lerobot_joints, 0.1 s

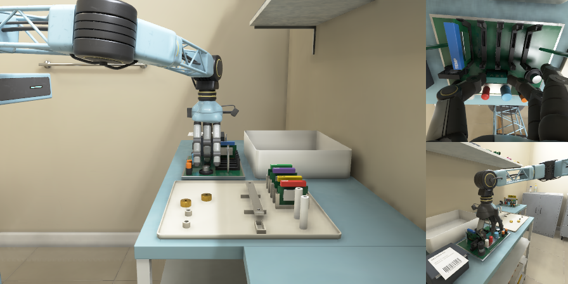R joints 24 92 82 100 86 -83 -20, 678 270 51, 0 -2 -100, 12 -99 2, 39, tips 0 -33 176, 30 98 175, 0 29 178, -30 95 176. Torso joints 597. Camera 830 -856 321, -12 97 -20, 99 12 0
{"j1.pos": 23.6, "j2.pos": 91.8, "j3.pos": 81.6, "j4.pos": 100.5, "j5.pos": 86.1, "j6.pos": -83.1, "j7.pos": -19.6, "grip.pos": 26, "thumb_x.pos": 0.0, "thumb_y.pos": -33.4, "thumb_z.pos": 175.8, "index_x.pos": 30.3, "index_y.pos": 98.2, "index_z.pos": 175.5, "middle_x.pos": 0.0, "middle_y.pos": 29.4, "middle_z.pos": 177.5, "ring_x.pos": -30.3, "ring_y.pos": 94.8, "ring_z.pos": 176.5, "t1.pos": 596.6}

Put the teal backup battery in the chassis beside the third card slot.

{"j1.pos": 23.6, "j2.pos": 92.0, "j3.pos": 81.2, "j4.pos": 100.4, "j5.pos": 85.8, "j6.pos": -82.8, "j7.pos": -19.6, "grip.pos": 16, "thumb_x.pos": 0.0, "thumb_y.pos": -21.6, "thumb_z.pos": 172.9, "index_x.pos": 30.3, "index_y.pos": 98.8, "index_z.pos": 175.2, "middle_x.pos": 0.0, "middle_y.pos": 11.6, "middle_z.pos": 172.5, "ring_x.pos": -30.3, "ring_y.pos": 94.4, "ring_z.pos": 176.7, "t1.pos": 596.6}
